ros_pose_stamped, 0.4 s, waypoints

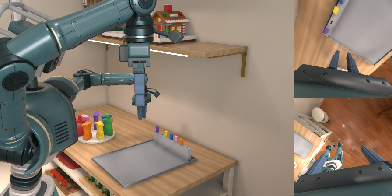R 388 -283 540, 0 0 -100, 0 -100 0, 110. L 381 563 174, 0 0 -100, -57 -82 0, 24. Base. Camera 402 -987 737, 0 96 -28, 100 -1 -1
right_pose: {position: {x: 0.3885, y: -0.2835, z: 0.5399}, orientation: {x: 1.000, y: 0.000, z: 0.000, w: 0.000}}
right_gripper: {position: 0.1100}
left_pose: {position: {x: 0.3808, y: 0.5627, z: 0.1739}, orientation: {x: 0.955, y: -0.298, z: -0.002, w: 0.000}}
left_gripper: {position: 0.0238}
base: {forward: 0.0000, left: 0.0000, turn_left: 0.000}

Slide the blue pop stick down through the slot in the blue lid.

right_pose: {position: {x: 0.3881, y: -0.2834, z: 0.5396}, orientation: {x: 1.000, y: 0.000, z: 0.000, w: 0.000}}
left_pose: {position: {x: 0.5318, y: 0.5061, z: 0.1230}, orientation: {x: 0.885, y: -0.466, z: -0.002, w: 0.002}}
base: {forward: -0.0001, left: 0.0001, turn_left: 0.000}
